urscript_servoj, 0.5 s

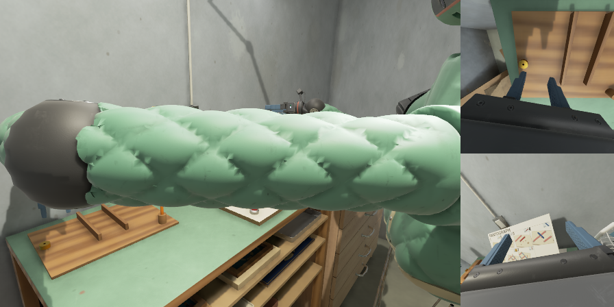R joints -28 56 47 126 49 -34 -146, 623 -667 1183, 100 -3 -7, -5 -97 -23, 110. L joints 94 29 -102 65 -82 82 -1, 994 220 990, 0 0 -100, -59 -81 0, 44. Torso joints 688. Camera 307 676 1345, 35 -89 -28, -93 -37 0
servoj([-0.4952, 0.9836, 0.8234, 2.2072, 0.8615, -0.5867, -2.5501]) # right
rq_move(0) # right
servoj([1.6449, 0.5123, -1.7840, 1.1376, -1.4398, 1.4338, -0.0166]) # left
rq_move(153) # left
set_torso([0.688])

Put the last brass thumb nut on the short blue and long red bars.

servoj([-0.4969, 0.9825, 0.8253, 2.2072, 0.8633, -0.5857, -2.5517]) # right
servoj([1.6058, 0.5079, -1.7909, 1.0518, -1.4473, 1.4065, -0.0413]) # left
